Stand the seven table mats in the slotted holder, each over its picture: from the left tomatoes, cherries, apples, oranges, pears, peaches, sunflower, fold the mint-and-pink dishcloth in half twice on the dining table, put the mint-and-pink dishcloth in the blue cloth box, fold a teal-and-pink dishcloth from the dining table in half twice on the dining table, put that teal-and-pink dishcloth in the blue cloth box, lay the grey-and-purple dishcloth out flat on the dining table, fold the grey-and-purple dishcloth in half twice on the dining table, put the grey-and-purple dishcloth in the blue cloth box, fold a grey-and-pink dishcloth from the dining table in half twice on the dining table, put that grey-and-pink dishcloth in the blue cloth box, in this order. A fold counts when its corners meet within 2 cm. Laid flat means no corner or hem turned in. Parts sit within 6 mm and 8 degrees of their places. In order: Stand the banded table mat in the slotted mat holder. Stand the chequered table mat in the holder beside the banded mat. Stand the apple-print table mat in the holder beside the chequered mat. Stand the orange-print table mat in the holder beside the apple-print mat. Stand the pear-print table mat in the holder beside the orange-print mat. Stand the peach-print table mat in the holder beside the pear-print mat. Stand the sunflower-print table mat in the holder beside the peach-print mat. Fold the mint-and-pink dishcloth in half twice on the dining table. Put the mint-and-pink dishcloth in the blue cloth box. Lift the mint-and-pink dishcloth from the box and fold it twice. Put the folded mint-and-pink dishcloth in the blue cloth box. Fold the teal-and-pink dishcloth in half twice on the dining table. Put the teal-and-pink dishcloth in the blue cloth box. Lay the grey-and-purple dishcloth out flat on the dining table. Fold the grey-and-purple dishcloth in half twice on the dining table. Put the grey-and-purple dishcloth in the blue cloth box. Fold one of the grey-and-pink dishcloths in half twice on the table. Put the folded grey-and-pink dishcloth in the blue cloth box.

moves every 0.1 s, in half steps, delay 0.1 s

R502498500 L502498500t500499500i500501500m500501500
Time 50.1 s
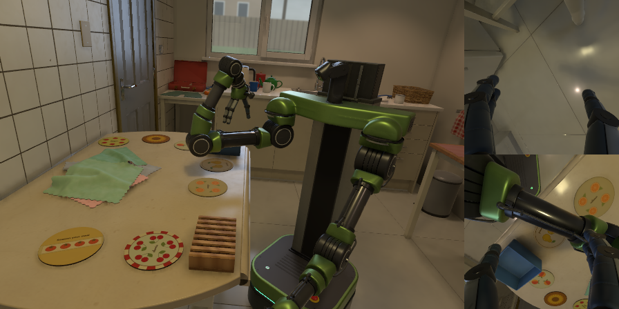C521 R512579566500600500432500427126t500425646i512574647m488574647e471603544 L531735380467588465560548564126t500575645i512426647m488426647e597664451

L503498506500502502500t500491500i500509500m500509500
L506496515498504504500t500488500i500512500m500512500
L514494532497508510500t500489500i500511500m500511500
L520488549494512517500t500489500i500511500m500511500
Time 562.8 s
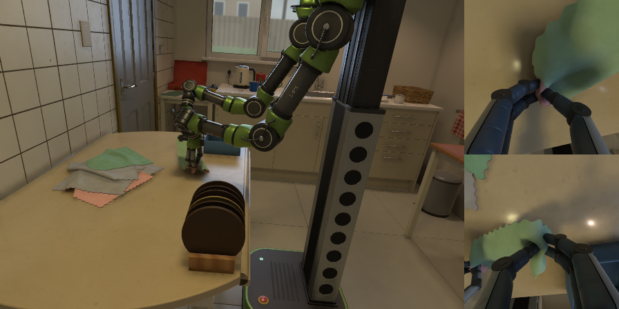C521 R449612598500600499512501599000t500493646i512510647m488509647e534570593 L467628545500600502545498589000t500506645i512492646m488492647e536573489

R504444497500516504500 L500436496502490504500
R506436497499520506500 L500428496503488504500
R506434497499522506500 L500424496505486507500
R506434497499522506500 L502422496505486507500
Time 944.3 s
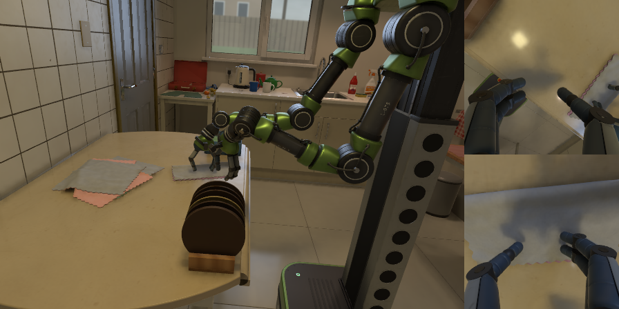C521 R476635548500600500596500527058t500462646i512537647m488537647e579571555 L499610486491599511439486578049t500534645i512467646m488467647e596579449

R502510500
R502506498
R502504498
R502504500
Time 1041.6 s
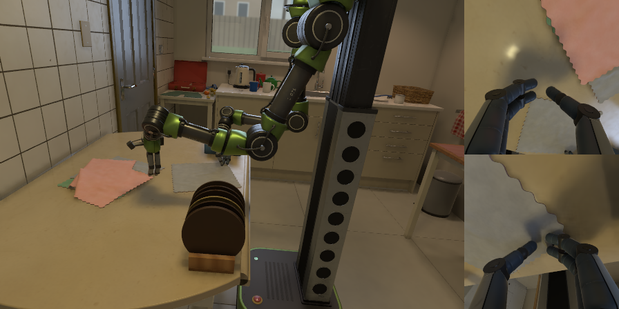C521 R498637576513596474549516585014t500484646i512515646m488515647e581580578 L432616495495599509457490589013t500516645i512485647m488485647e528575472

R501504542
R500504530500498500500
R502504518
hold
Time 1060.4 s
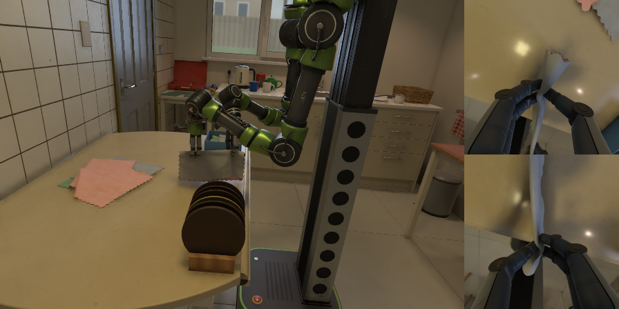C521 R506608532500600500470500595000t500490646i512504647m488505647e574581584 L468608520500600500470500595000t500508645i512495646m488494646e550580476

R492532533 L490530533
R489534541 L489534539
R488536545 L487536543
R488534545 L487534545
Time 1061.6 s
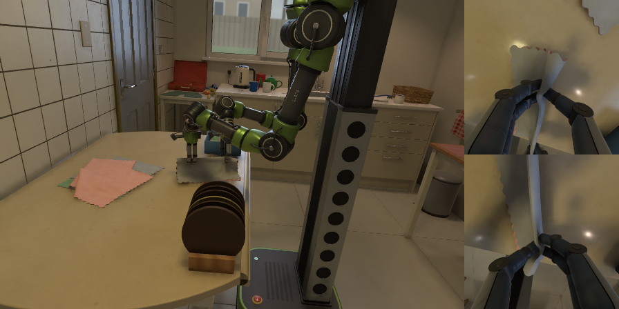C521 R500624552500600500473500596000t500490646i512504647m488505647e579581584 L462624540500600500470500595000t500508645i512495646m488494646e543578482

R493522525 L493520525
R495520524500504500500 L493518521
R496514518 L496512516
R499510512 L499510510
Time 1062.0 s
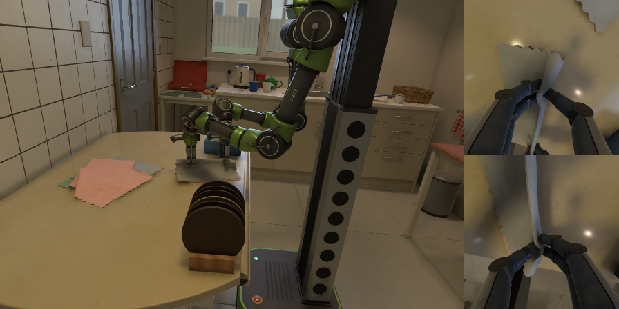C521 R499627555500600500474500597000t500490646i512504647m488505647e579580583 L460627543500600500470500595000t500508645i512495646m488494646e541578484

L499504506
hold
hold
hold
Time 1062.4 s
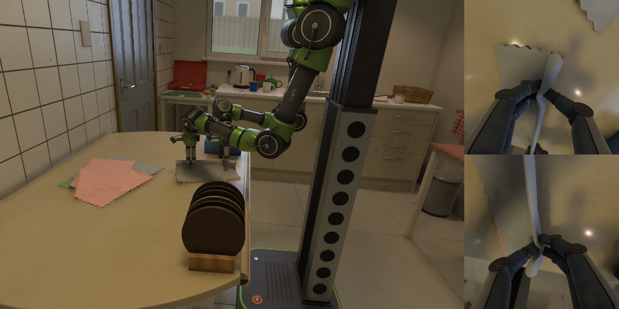C521 R498628556500600500475500597000t500490646i512504647m488505647e579580583 L460628544500600500470500595000t500508645i512495646m488494646e540578484

hold
hold
hold
hold
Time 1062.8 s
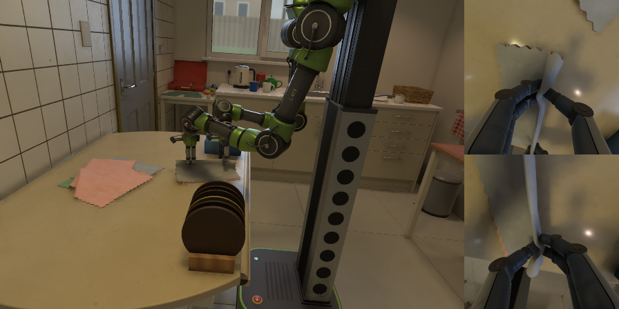C521 R498628556500600500475500597000t500490646i512504647m488504647e579580583 L460628544500600500470500595000t500508645i512495646m488494646e540578484

hold
hold
hold
hold
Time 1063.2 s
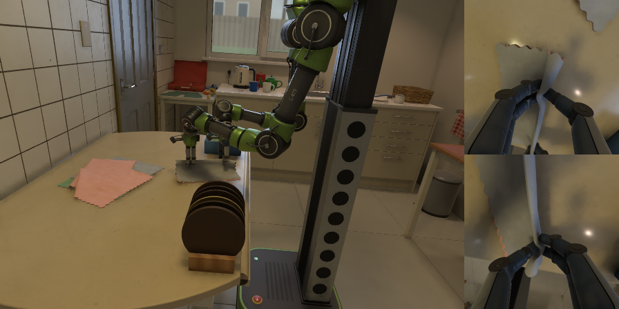C521 R498628556500600500475500597000t500490646i512504647m488504647e579580583 L460628544500600500470500595000t500508645i512495646m488494646e540578484

hold
hold
hold
hold
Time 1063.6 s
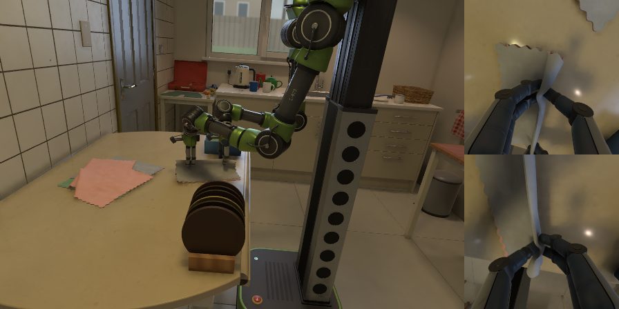C521 R498628556500600500475500597000t500490646i512504647m488504647e579580583 L460628544500600500470500595000t500508645i512495646m488494646e540578484

hold
hold
hold
hold
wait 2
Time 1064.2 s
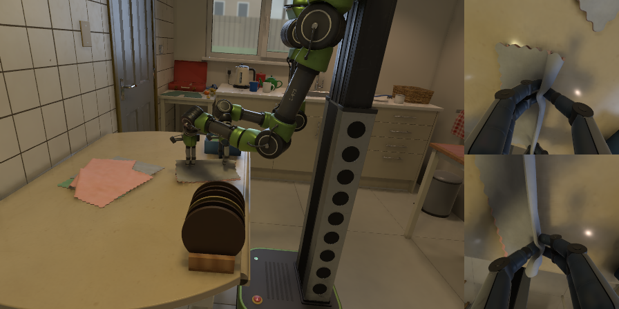C521 R498628556500600500475500597000t500490646i512504647m488504647e579580583 L460628544500600500470500595000t500508645i512495646m488494646e540578484

hold
hold
hold
hold
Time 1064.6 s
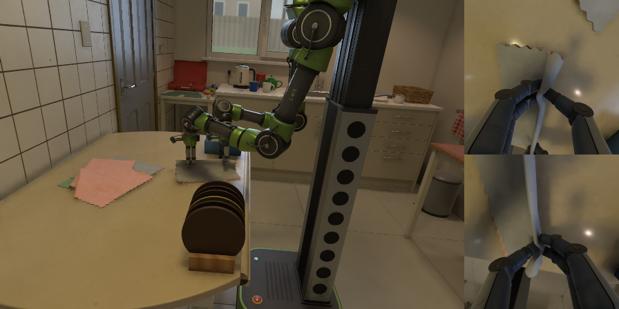C521 R498628556500600500475500597000t500490646i512504647m488504647e579580583 L460628544500600500470500595000t500508645i512495646m488494646e540578484

hold
hold
hold
hold
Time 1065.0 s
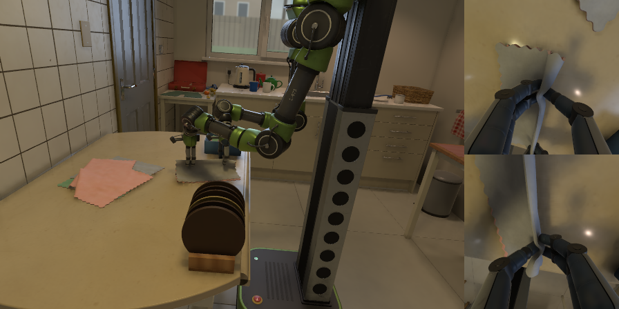C521 R498628556500600500475500597000t500490646i512504647m488504647e579580583 L460628544500600500470500595000t500508645i512495646m488494646e540578484

hold
hold
hold
hold
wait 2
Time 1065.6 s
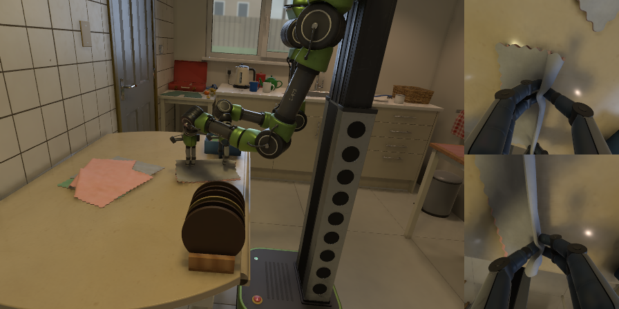C521 R498628556500600500475500597000t500490646i512504647m488504647e579580583 L460628544500600500470500595000t500508645i512495646m488494646e540578484

hold
hold
hold
hold
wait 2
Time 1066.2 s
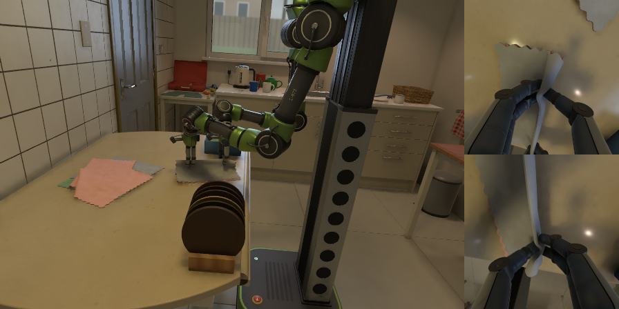C521 R498628556500600500475500597000t500490646i512504647m488504647e579580583 L460628544500600500470500595000t500508645i512495646m488494646e540578484

hold
hold
hold
hold
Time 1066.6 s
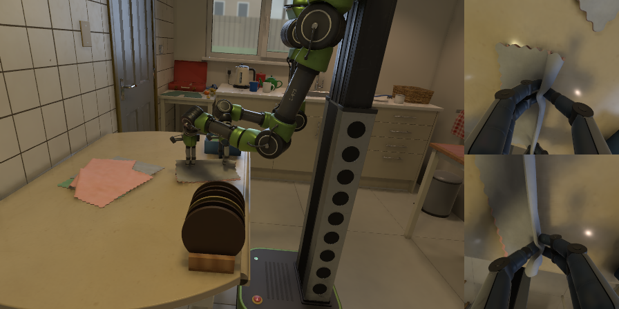C521 R498628556500600500475500597000t500490646i512504647m488504647e579580583 L460628544500600500470500595000t500508645i512495646m488494646e540578484

hold
hold
hold
hold
hold
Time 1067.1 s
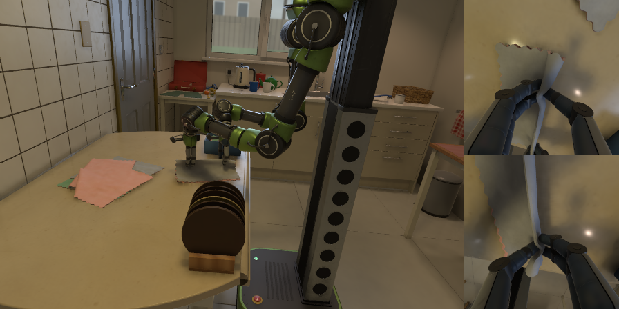C521 R498628556500600500475500597000t500490646i512504647m488504647e579580583 L460628544500600500470500595000t500508645i512495646m488494646e540578484

hold
hold
hold
hold
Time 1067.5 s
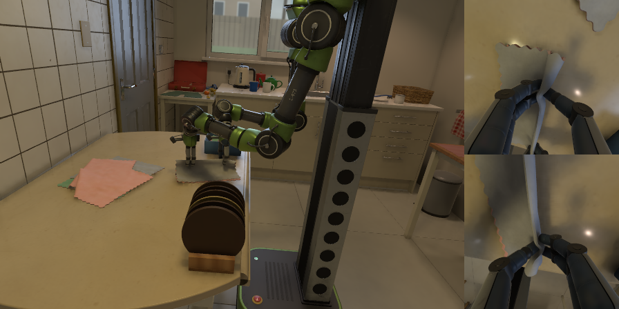C521 R498628556500600500475500597000t500490646i512504647m488504647e579580583 L460628544500600500470500595000t500508645i512495646m488494646e540578484

hold
hold
hold
hold
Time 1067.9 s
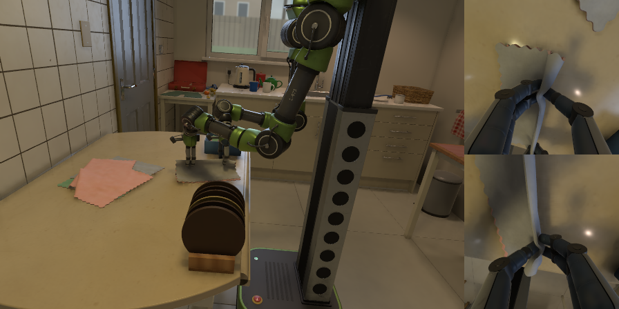C521 R498628556500600500475500597000t500490646i512504647m488504647e579580583 L460628544500600500470500595000t500508645i512495646m488494646e540578484

hold
hold
hold
hold
hold
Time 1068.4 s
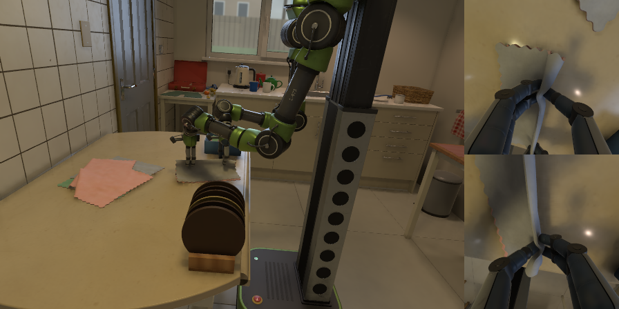C521 R498628556500600500475500597000t500490646i512504647m488504647e579580583 L460628544500600500470500595000t500508645i512495646m488494646e540578484

R502502502 L502502500
R500504504500502500500 L500504504
R499510510 L499510510
R496516514500504500500 L496516514
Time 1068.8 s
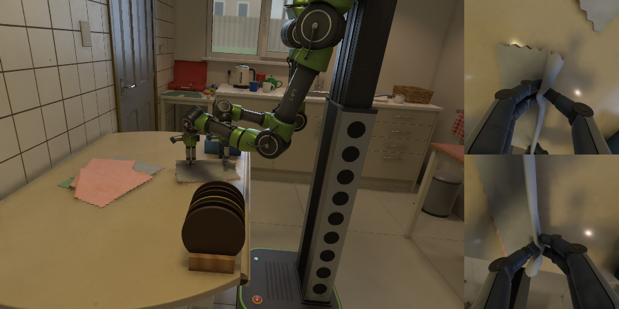C521 R498629557500600500475500597000t500490646i512504647m488504647e579580583 L460629545499600500470500595000t500508645i512495646m488494646e540578484

R496520518500504500500 L496520518
R496522518500504500500 L496522518
R496520516502504502500 L496520516
R498516514 L496518514
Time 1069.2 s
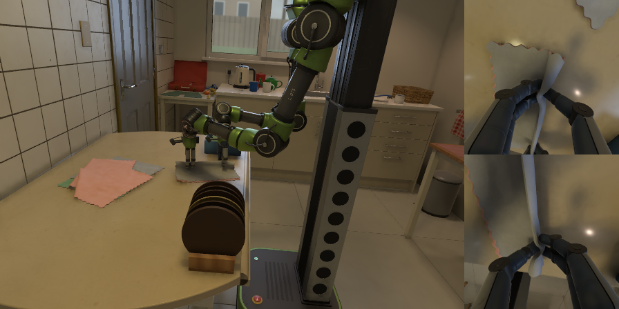C521 R497632559500600499477501597000t500490646i512504647m488504647e579581582 L459632548500600500470500595000t500508645i512495646m488494646e538577486

R499514512 L497514512
R499514512500502500500 L499512512
R499514512 L499512510
R499512510500502500500 L497512510
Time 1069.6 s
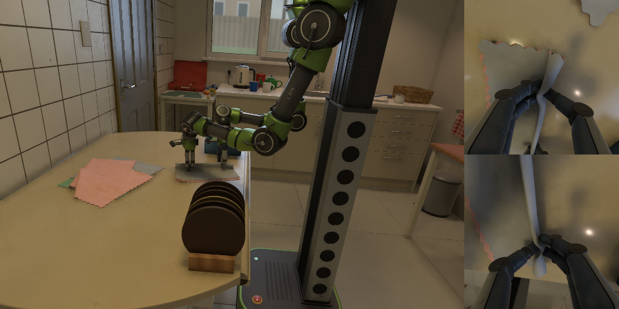C521 R497635562500600500479500598000t500490646i512504647m488504647e579581582 L459635550500600500470500595000t500508645i512495646m488494646e537576487

R499510508500502500500 L499510506
R500506504 L500506504
hold
hold
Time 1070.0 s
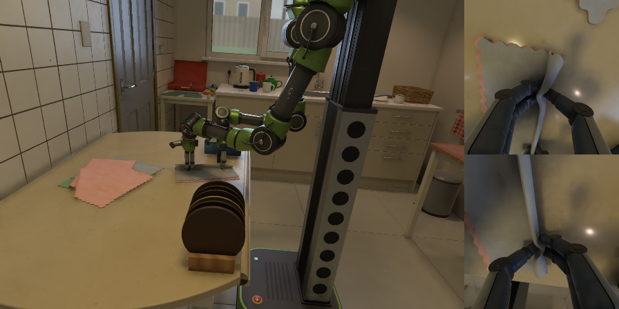C521 R496637563500600500480500598000t500490646i512504647m488504647e579581582 L458637551500600500470500595000t500508645i512495646m488494646e536576488

hold
hold
hold
hold
L500500498
hold
hold
L500498498
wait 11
R502498504500502500500t500523488i500483491m500482491 L500498502t500479488i500517491m500517491
R499498508500504500500t500509494i500498496m500497496 L500498504t500492494i500504496m500504496
R499498510500506500500t500486499i500520500m500519500 L499496506t500513500i500484500m500485500
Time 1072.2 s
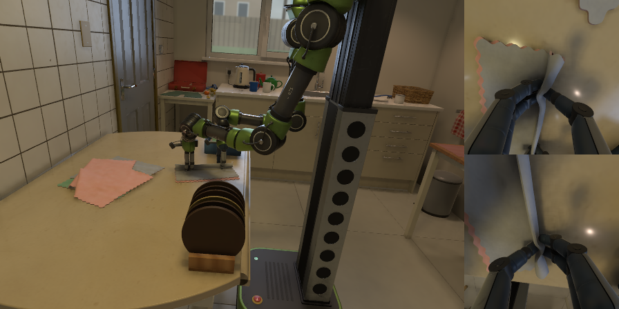C521 R496637564500600500480500598000t500490646i512504647m488505647e579581582 L458637551500600500470500595000t500508645i512495646m488494646e536576488

R499498510500506500500t500473500i500526500m500525500 L499496506t500524501i500476501m500475501
R499498510t500469501i500530501m500530500 L499496506t500527502i500472501m500473501
R497496508500504500500t500481501i500521500 L499498506t500516500i500483500m500484500
R497496508502504500500t500493500i500511500m500511500 L499498506t500506500
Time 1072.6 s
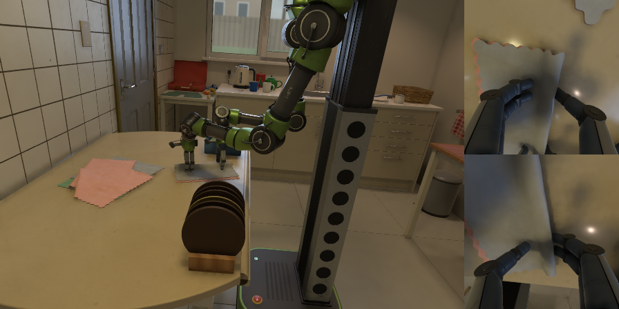C521 R496636566500600499484501599054t500462645i512533647m488533647e579581582 L457636553499600500470500595046t500533646i512469647m488469647e535576489

R499496508502506500500m500504500 L499498506i500499500m500499500
R499498510t500501500i500501500 L501496506
R499498508500504500500 L502496504
R499498506 L502496504
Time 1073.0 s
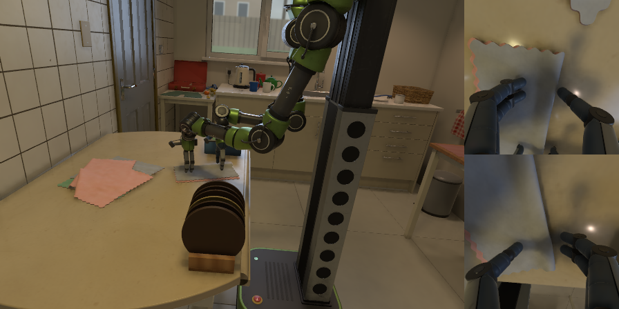C521 R495636567500600500486500599058t500462646i512537647m488537647e579581581 L457636554499600500470500595048t500534646i512468647m488468647e535575490

R500496504500502500500 L499498506
L499498506
R500496500 L499496506
R500492500 L500492504
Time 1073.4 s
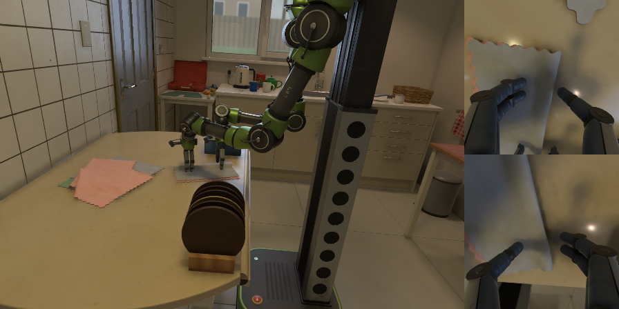C521 R495636568500600500487500599058t500462646i512537647m488537647e579581581 L457636555500600500470500595048t500534646i512468647m488468647e534575490

R502486500 L500484502
R502474500 L500474500
R500462500 L500462500
R498454502500504500500 L500454498
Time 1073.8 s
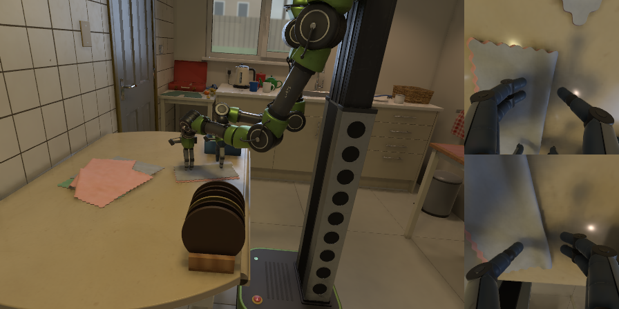C521 R495633568500600500487500599058t500462646i512537647m488537647e579581581 L456633555499600500470500595048t500534646i512468647m488468647e534575490

R491452505500506500500 L497450494
R480454512500518500500 L491448475502496500500
R468458518500528500500 L484446452504490500500
R457466523500536500500 L478448431504486500500
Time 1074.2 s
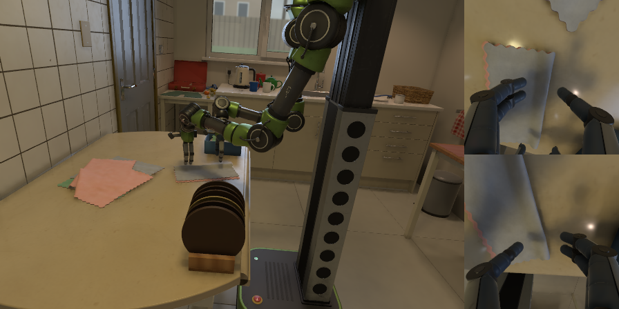C521 R492625570500600500493500600058t500462646i512537647m488537647e576581581 L455625553499600501469499595048t500534646i512468647m488468647e534575489

R453474522500540500500 L476452418506484503500
R449478524500542500500 L474456412506484503500
R447480522500542502500 L475458410506484503500
R445482520500542502500 L477462411506482503500
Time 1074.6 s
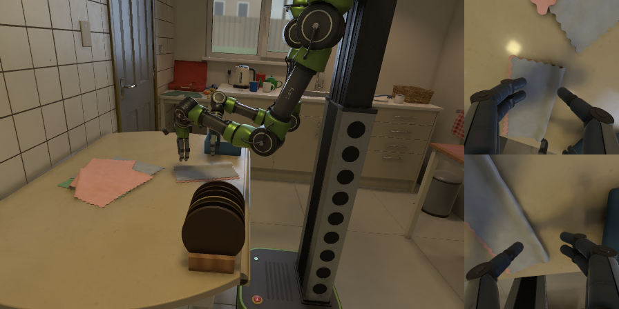C521 R484621574500600500517500599058t500462646i512537647m488537647e570581582 L451617540498600504460495592048t500534646i512468647m488468647e536577484

R442486517500542502500 L479466409506480503500
R436488512502542500500 L483474405506478503500
R431492506502542500500 L488482402505476505500
R426494499502542500500 L492486402505474505500
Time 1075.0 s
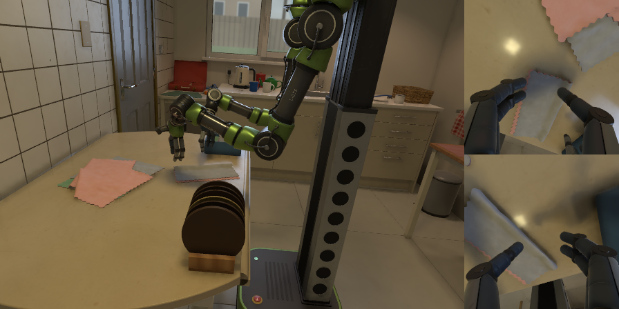C521 R472618577500600500544500590058t500462646i512537647m488537647e563581582 L447611522495600508448490585048t500534646i512468647m488468647e539578478

R422498495500542502500 L495492407505474505500
R418498492500542502500 L497494427505480505500
R417500490500542502500 L498496447504486502500
R416500492500542502500 L499496472502492502500
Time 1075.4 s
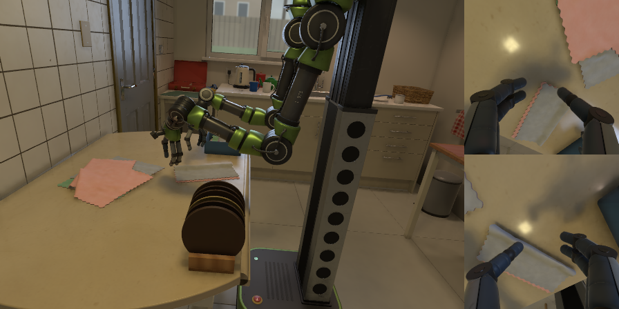C521 R460618576501600500563500578058t500462646i512537647m488537647e553580583 L446610509491599511439486578048t500534646i512468647m488468647e544579475

R416500492500542502500
R416500492500542502500
R417498490500542502500
R419498490502542502500
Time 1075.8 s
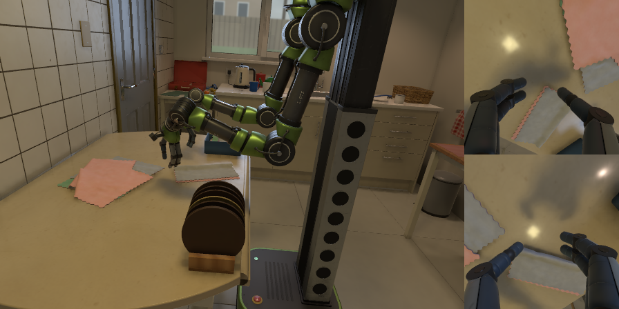C521 R445619575501600500580500560058t500462646i512537647m488537647e542577582 L445610507491599511437486576048t500534646i512468647m488468647e544579474

R425498491502540502500
R440500493500532502500
R458498495500522502500
R478498499
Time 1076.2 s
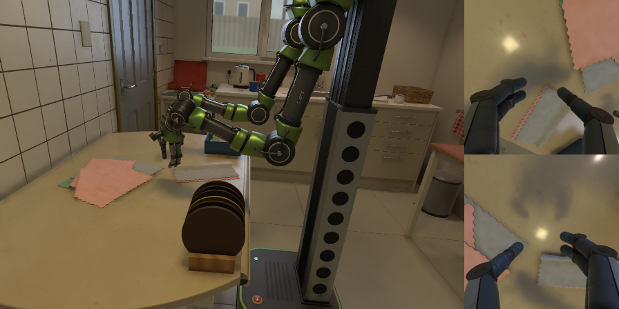C521 R432619573500600500591500541058t500462646i512537647m488537647e533574581 L445610507491599511437486576048t500534646i512468647m488468647e544579474

hold
hold
hold
B499500500
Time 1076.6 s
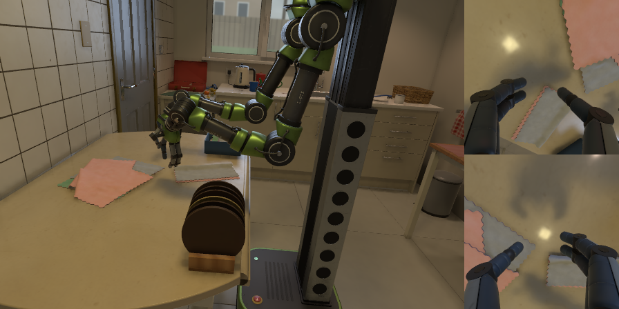C521 R430619573500600500593500538058t500462646i512537647m488537647e533574581 L445610507491599511437486576048t500534646i512468647m488468647e544579474

B494503500
B483508500
B470514500
B458519500
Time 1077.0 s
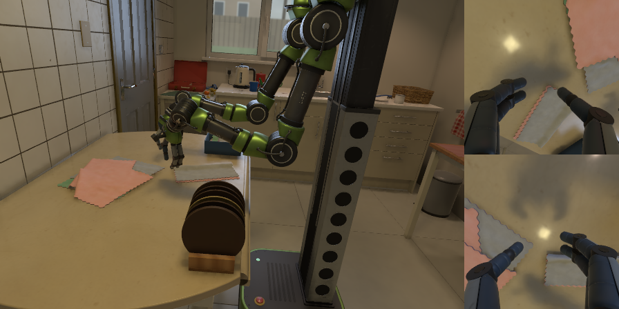C521 R435620571500600499593500538058t500462646i512537647m488537647e539574578 L450610504491599510437487576048t500534646i512468647m488468647e551579471

B450522500
B444525500
B442526500
B442526500
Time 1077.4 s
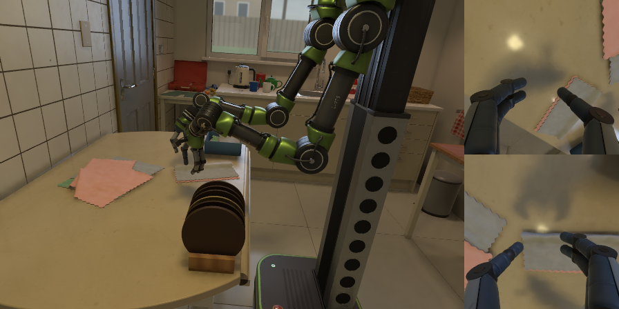C521 R459619558500600500593501538058t500462646i512537647m488537647e561574566 L474610492491599511437486576048t500534646i512468647m488468647e573579459

B446524500
B453522500
B462518500
B472513501
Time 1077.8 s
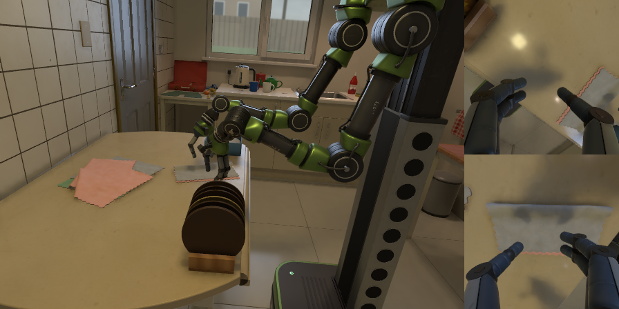C521 R480618546499600500593501538058t500462646i512537647m488537647e580573556 L495609480490599511437485576048t500534646i512468647m488468647e592579449

B484507501
hold
hold
hold
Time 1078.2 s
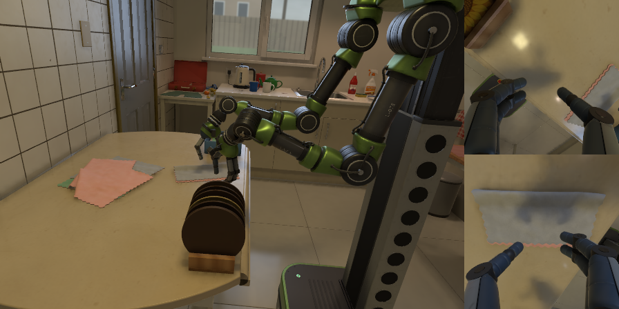C521 R482619545500600500592500538058t500462646i512537647m488537647e584573553 L497610479491599511437486576048t500534646i512468647m488468647e596579447

hold
hold
hold
hold
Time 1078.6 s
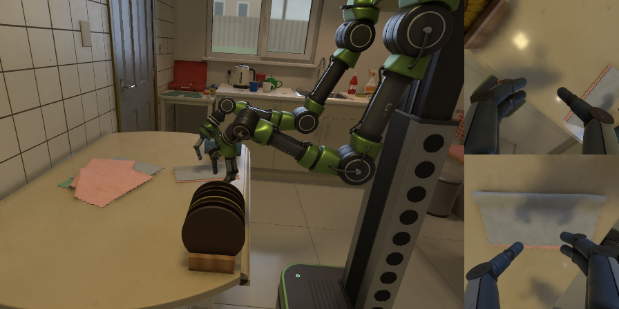C521 R482619545500600500592500538058t500462646i512537647m488537647e584574553 L497610479491599511437486576048t500534646i512468647m488468647e596579447

hold
hold
R500504500500502500500
R500510498500504500500
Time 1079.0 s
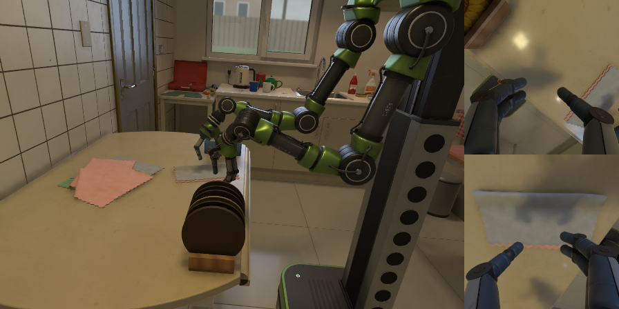C521 R481619545500600500593500538058t500462646i512537647m488537647e584574553 L497610479491599511437486576048t500534646i512468647m488468647e596579447

R496520498500508500500
R490530497500512500500
R486538496500514500500
R486540496500514500500
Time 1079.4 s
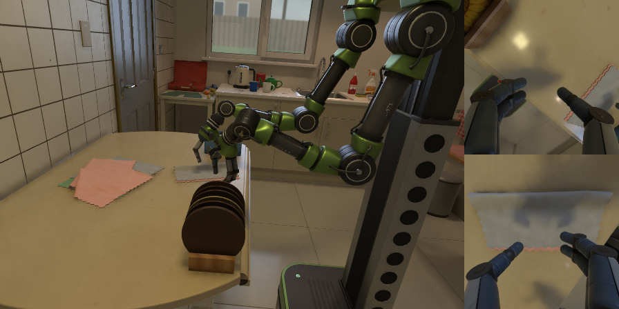C521 R480624545500600500595500532058t500462646i512537647m488537647e583573553 L497610479491599511437486576048t500534646i512468647m488468647e596579447

R491532495500512500500
R494522497
R498510498500506500500
hold
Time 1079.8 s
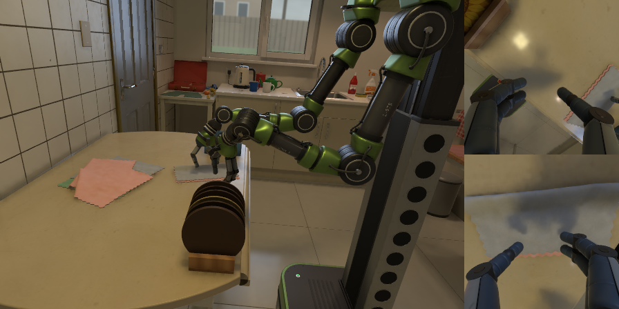C521 R478629544501600500596500527058t500462646i512537647m488537647e582573552 L497610479491599511437486576048t500534646i512468647m488468647e596579447

hold
hold
R502502500
R502506500
R504514500
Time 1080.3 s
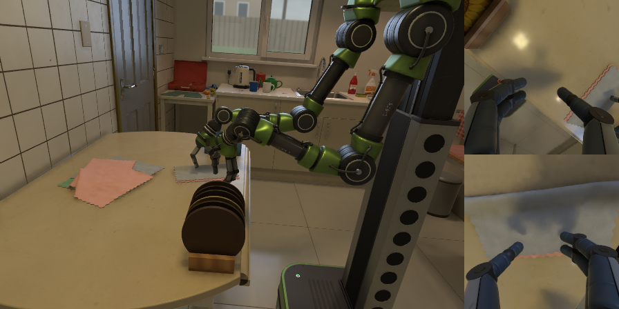C521 R478629544500600500597500526058t500462646i512537647m488537647e582572552 L497610479491599511437486576048t500534646i512468647m488468647e596579447

R504520502500498500500
R504526502
R504528502
R502524500
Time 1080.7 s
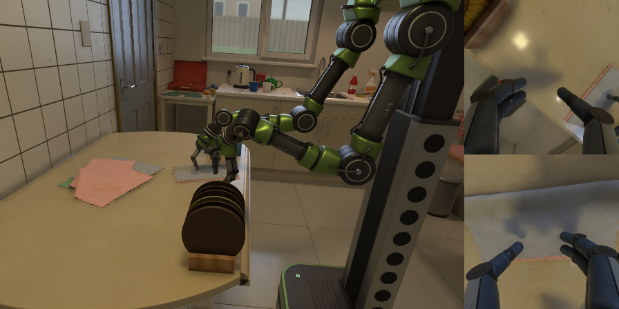C521 R478633545501600500596499527058t500462646i512537647m488537647e582572553 L497610479491599511437486576048t500534646i512468647m488468647e596579447

R502520500
R502514500
R502510500
R502506500
